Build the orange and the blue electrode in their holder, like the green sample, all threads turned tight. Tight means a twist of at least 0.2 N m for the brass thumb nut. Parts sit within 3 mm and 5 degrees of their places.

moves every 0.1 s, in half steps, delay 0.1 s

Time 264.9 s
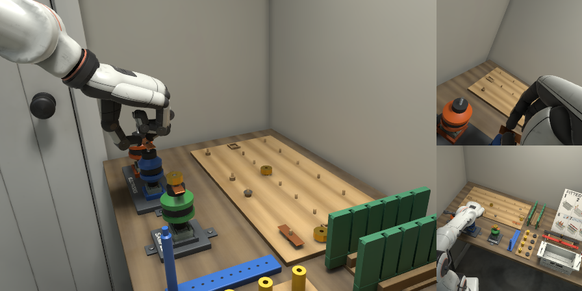C522 R461567415502598520586488549000t524551655i526580657m509562595r486559584l470558576e359462328

R501500498
R501508498
R501516498m500501499r500501499l500500499
R500516500t500503499
R500510500t500502499i500497498
R500504500i500497499m500500501l501500501
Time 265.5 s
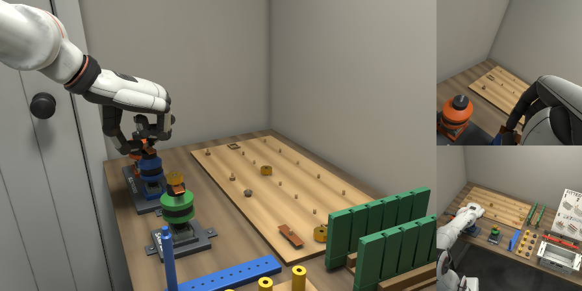C522 R461570415502598520586488549000t524551655i526580657m509563594r486560584l469558576e360462329

Ri500498499r500499501
Rt500502500m500499502r500499502l501499502
Rm500499503r500499502
Rt500501500m500500502
Ri500499500m500501499r500500499l500501500
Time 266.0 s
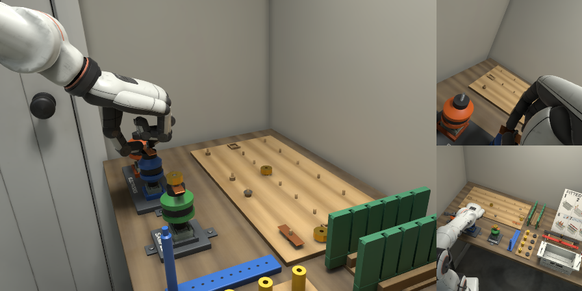C522 R461570415502598520586488549000t524551655i526580657m509562596r486559585l470557577e360462329

Rt500499500i500501500l500501499
Rt500498500
Rt500497500i500502500
Rt500497500i500503500
Rt500494500i499506500m500500501r500500501l500499501
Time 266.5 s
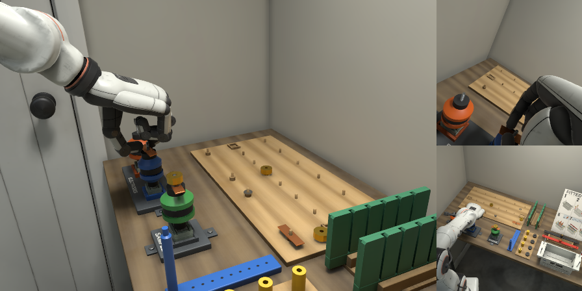C522 R461570415502598520586488549001t524550654i526581657m510563595r486559585l469558577e360462329

Rt500494500m500498505r500499503l500499502
Rt500495501m499499507r499501505l500500504
Rt500497501m499500507r499501505l500500504
Rm500500503r500500503
Rm500500503r500500502l501500502
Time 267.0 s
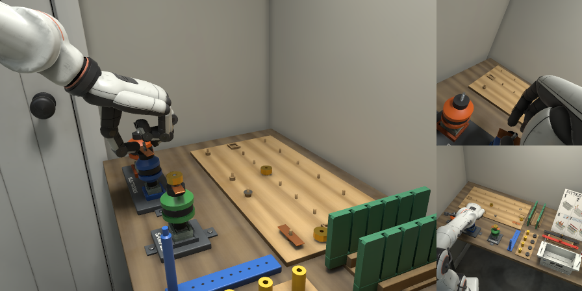C522 R461570415502598520586488549009t525544654i525588657m509561602r486559589l469557581e360462329

Rt499499501r500499502l501500502
R501490498t499495501i500504500m500501502r500499502l501499502
R506472494t499494501
R520462484498500499500t500498500r500499502
R544466469t500502500r500499501l500499501
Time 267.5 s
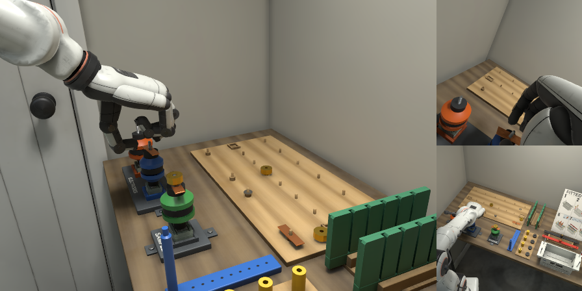C522 R462566414502598520586488549016t524539655i525591657m509562605r486558593l470556584e359462328

R566480454496498499500
R580490443493498500500t500502500
R587498437493498500500
R589500437492498497500
R590504435492498497500
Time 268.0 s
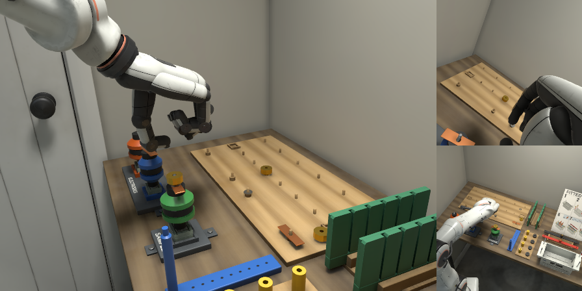C522 R481562401501599515585491552014t524542655i525592657m509562605r486557594l469555585e365461335

R590510435492498497500
R587518437492498497500
R583526439491498496500
R582532441491498496500
R580534443492500497500
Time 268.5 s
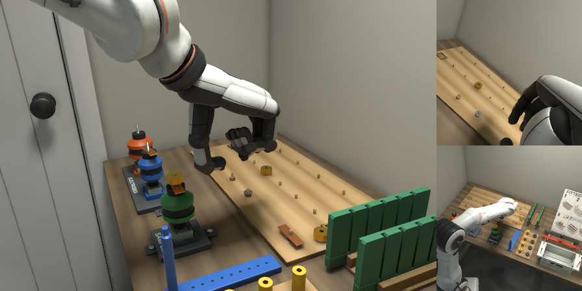C522 R503566385502600509584493554014t524542655i525592657m509562605r486557594l469555585e385461341

R576534447492500497500
R564528453
R554524461495498497500
R544522469495498497500
R534522477495500497500
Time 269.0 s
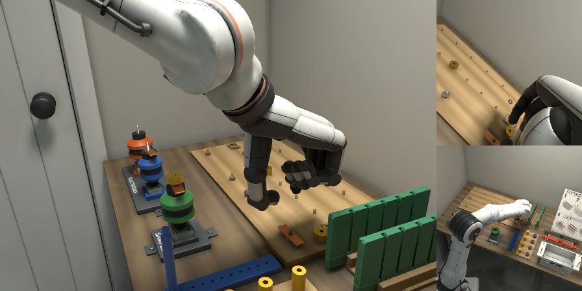C522 R524576370502600504583496556014t524542655i525592657m509562605r486557594l469555585e405465341

R520520484
R508514491
R501506498
R499500502
hold
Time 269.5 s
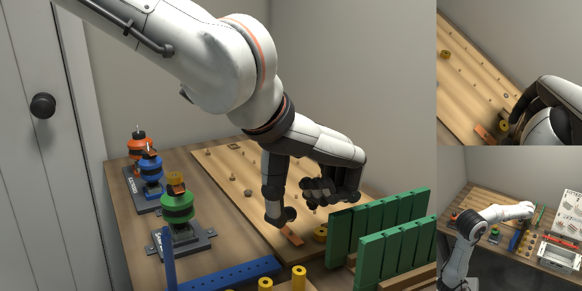C522 R529580367503600502583496556014t524542655i525592657m509562605r486557594l469555585e411468340

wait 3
R497498501
hold
hold
R488506514
R480514527
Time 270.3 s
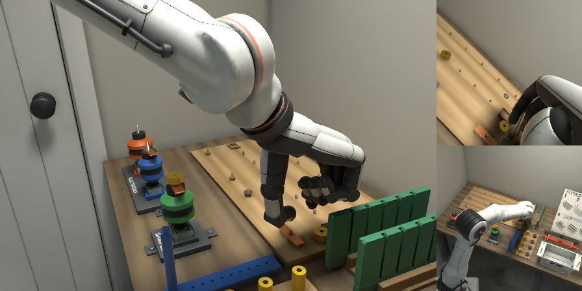C522 R528580368504600502583496556014t524542655i525592657m509562605r486557594l469555585e411468340

R478528531
R482538527
R487544516501498498500
R494538506
R498528499
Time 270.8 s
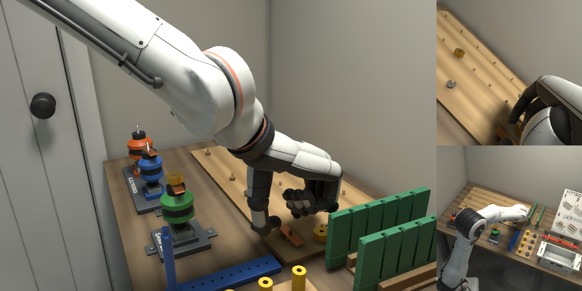C522 R524589374504600502582495557014t524542655i525592657m509562605r486557594l469555585e411468342

R498520499
R498510499
hold
hold
Rt500502500i500496500
Rt500504500i500494500
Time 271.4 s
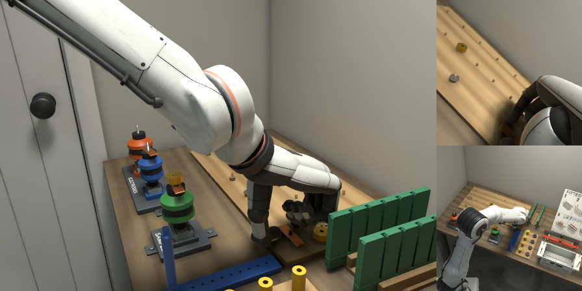C522 R524593374504600503582495557014t524542655i525592657m509562605r486557594l469555585e414469342

hold
Rt500504499i501494499
Ri501494500
Rt500502500i501495500
Rt500503500i500495500
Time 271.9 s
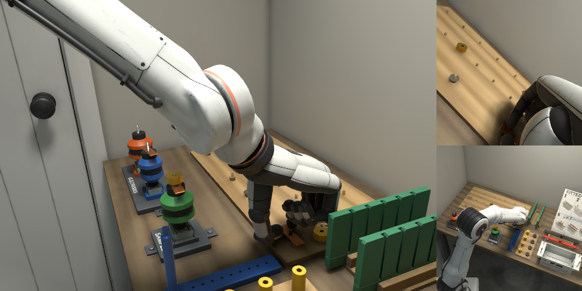C522 R524593374504600503582495557003t524547654i526582657m509562605r486557594l469555585e414469342

Rt500503500i500494499
Rt500504500i500494500
Rt500500499i500498499
Rt501503498i501496497m500500498r500500498l501501498
Rm500500495r500500496l501501496
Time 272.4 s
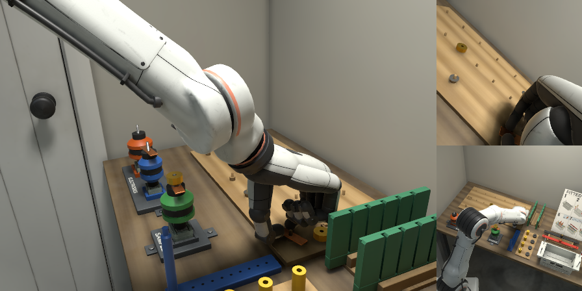C522 R524593374504600503582495557000t524549655i526579658m509562605r486557594l469555585e414469342

Rt501505499i501495498r500500496
Ri501495498m500500495r500500496l501501496
Rm500500496r500501496l500501497
hold
hold
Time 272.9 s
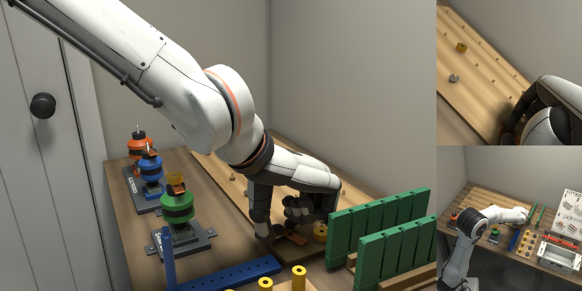C522 R524593374504600503582495557000t525549655i526579658m509562597r486557587l470557579e414469342

Rm500500498r499501498l500500499
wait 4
R497492501
R497482501
R498470499
R497460501
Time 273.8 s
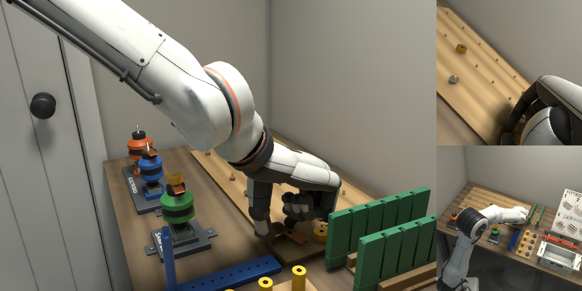C522 R524592374504600503582495557000t524549655i526579658m509562595r485558585l469557577e413469342

R485452512500502500500
R471444526502504501500
R451444542500506500500
R438448555500508500500
R428448563499508502500
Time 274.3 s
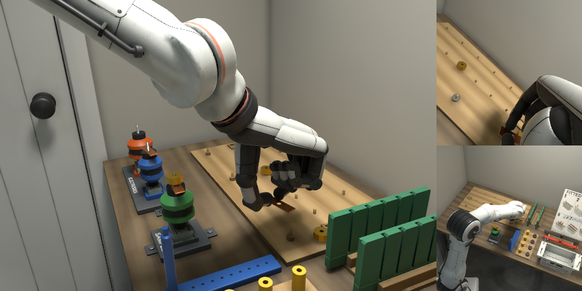C522 R518579379505600503584495554000t524549655i526579658m509562595r485558585l469557577e402464343

R428448563501508503500
R430448564502508501500
R430448564501508503500
R427448564501508503500
R426450566501508503500
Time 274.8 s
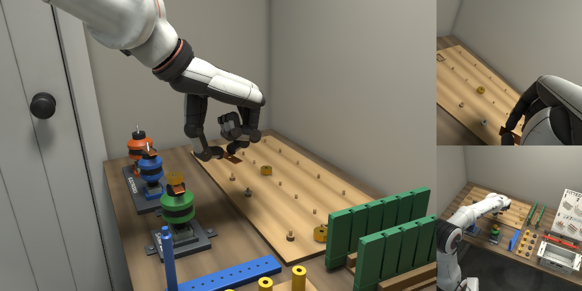C522 R499565396505600503588495547000t524549655i526578658m509562595r485558585l469557577e381460341

R425466568501508503500
R422484571501510503500
R420494572501510503500
R419498573501508503500
R420500572501508503500
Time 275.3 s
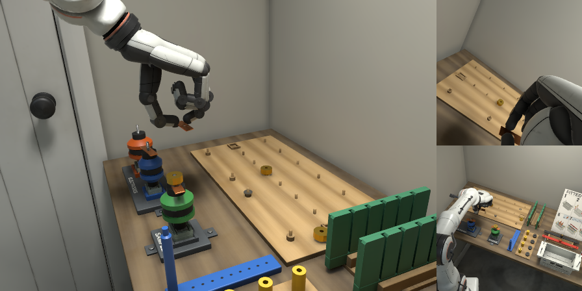C522 R478557415505600502592495538000t524549655i526578658m509562595r485558585l469557577e370460335

R427500564502508504500
R433500559502506504500
R442502553501506503500
R452502545501506503500
R461504534
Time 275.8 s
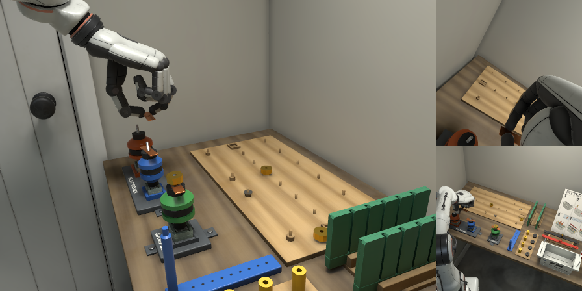C522 R459557432505600502595494531000t524549655i526578658m509562595r485558585l469557577e371460334

R474512521
R485516512501500503500
R494512506
hold
hold
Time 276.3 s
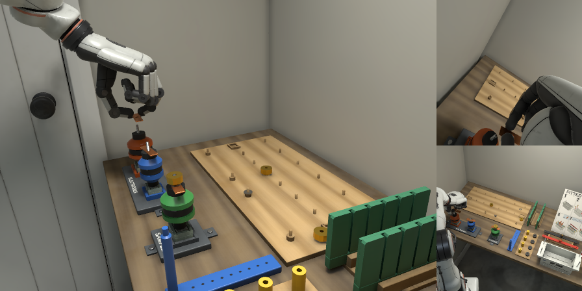C522 R453560438504600502595495529000t524549655i526578658m509562595r485558585l469557577e373460337

R499498497502500501500
hold
R500500500
R496506509500492500500
R492514519500484500500
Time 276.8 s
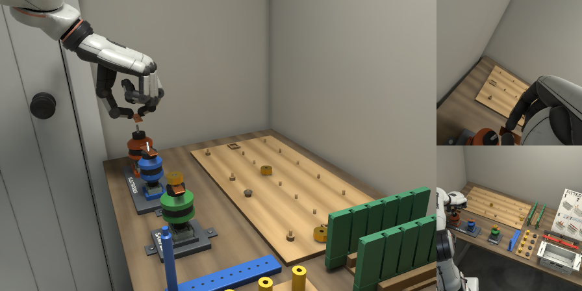C522 R453560438504600503595496530000t524549655i526578658m509562595r485558585l469557577e373460337

R490516520500484500500
R492514516502486501500
R495510511502492501500
R498510503500496500500
hold
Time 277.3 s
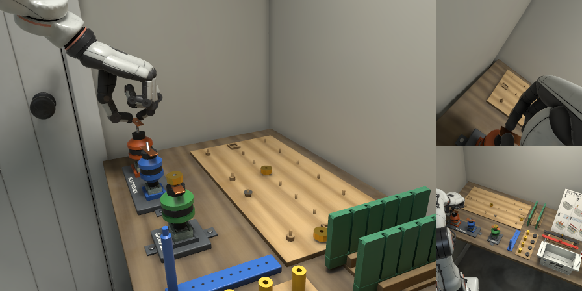C522 R451564442503600503591496541000t524549655i526578658m509562595r485558585l469557577e375460339

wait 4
R501500498
hold
hold
R501498498
hold
hold
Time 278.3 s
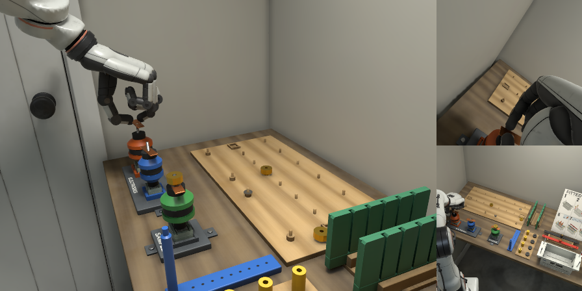C522 R451565443503600503591496542000t524549655i526578658m509562595r485558585l469557577e375460339

R501500498
R501504498
R498506499
R498504499
R501498498
hold
